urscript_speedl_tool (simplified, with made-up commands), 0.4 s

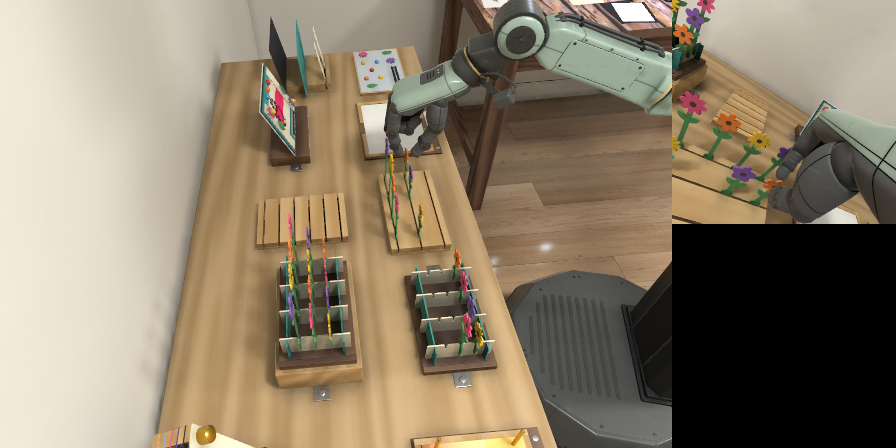R 99 557 665, -11 99 1, -98 -11 14, 2, tips 19 40 149, 21 71 151, 8 52 89, -13 49 80. Base. Camera 658, -4 75 66, 100 6 0

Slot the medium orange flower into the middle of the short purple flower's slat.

speedl(in_tool([-0.001, -0.001, 0.020, 0.00, 0.00, 0.00]), a=5)
rq_move(255)
set_thumb([0.000, 0.017, 0.000])
set_index([0.003, -0.016, 0.001])
set_middle([0.000, 0.000, 0.000])
set_ring([0.000, 0.000, 0.000])
set_base([0.000, 0.000, 0.000])
